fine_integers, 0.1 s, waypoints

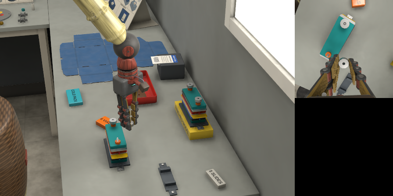R 558 -7 151, 1 0 -100, 84 54 1, 24. Base. Camera 361 -1373 1059, 16 84 -51, 98 -19 -1
55814,-712,15125,15096,27464,113,2446,0,0,0

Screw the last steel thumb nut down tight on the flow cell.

52415,-2175,14685,6245,30736,45,1921,39,-29,0
